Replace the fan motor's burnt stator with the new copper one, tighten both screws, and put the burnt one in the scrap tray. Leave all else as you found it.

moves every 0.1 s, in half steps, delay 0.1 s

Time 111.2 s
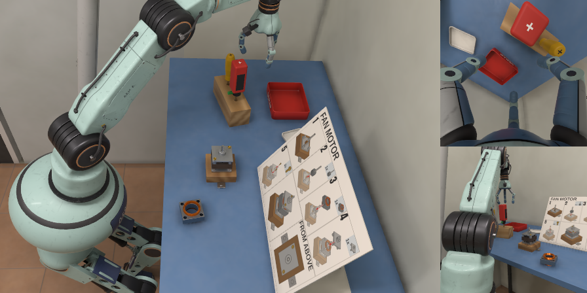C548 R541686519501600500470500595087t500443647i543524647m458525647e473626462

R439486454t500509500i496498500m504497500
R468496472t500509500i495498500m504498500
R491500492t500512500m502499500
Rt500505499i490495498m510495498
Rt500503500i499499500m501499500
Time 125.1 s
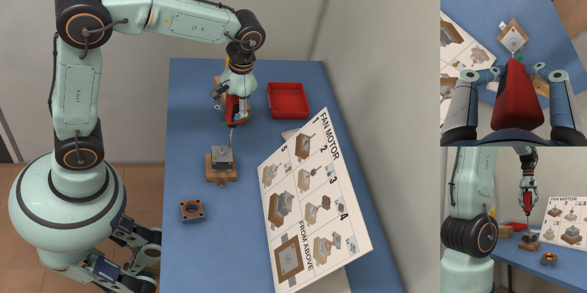C548 R523690455499600501468499595039t500476645i524516646m473514646e443608431

hold
R502518499
hold
hold
R500518500
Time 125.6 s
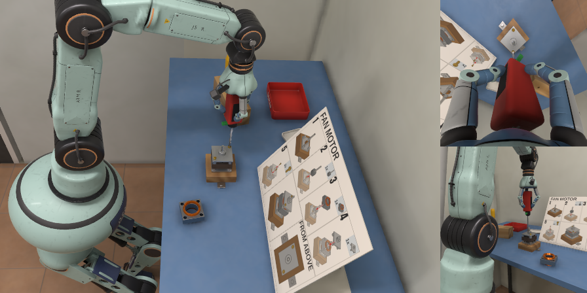C548 R523690455499600501468498595039t500476645i524516646m473514646e443608431

hold
hold
hold
hold
R500518500
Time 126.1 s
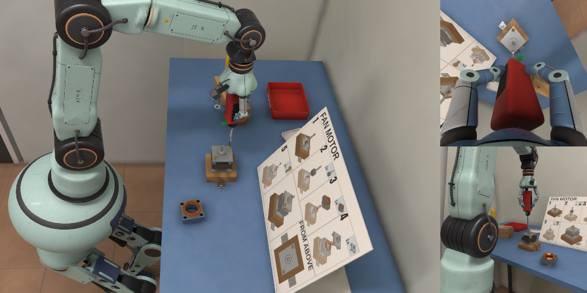C548 R523690455499600501468498595039t500476645i524516646m473514646e443608431

hold
hold
hold
hold
hold
